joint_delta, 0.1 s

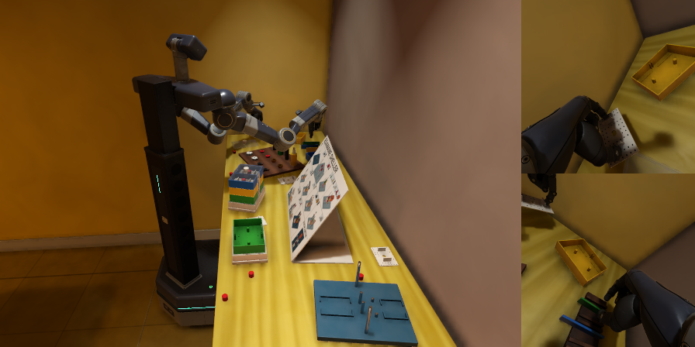R joints 39 67 -48 51 74 -73 -44, 661 -292 86, 7 7 -100, 75 66 9, 9, tips 15 30 125, 16 63 126, 6 44 74, -9 40 66, -21 39 60. L joints -62 60 61 86 -56 -76 1, 570 40 85, 0 0 -100, -98 -18 0, 34, tips 15 -13 124, 15 -78 125, 6 -45 62, -10 -43 56, -22 -42 51. Torso joints 564. Base. Camera -896 -1320 795, 65 60 -46, 67 -74 -2

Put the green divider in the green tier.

R488505502471500510483498t500501499i500499500m500500500r500500499l500500500 L521502503528568479375485t501487499i501512499m500501500r500500500l500500500 B500500500
